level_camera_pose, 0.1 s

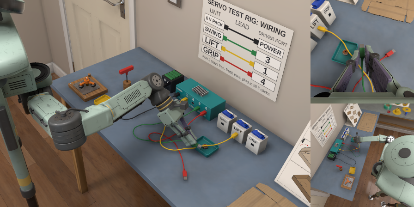R 133 933 976, 59 72 -36, -51 -1 -86, 13. Base. Camera 1013, 0 62 78, 100 0 0
R533733494559572464449499414013 B500500500

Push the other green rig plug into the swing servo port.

R538733498568571480472500404000
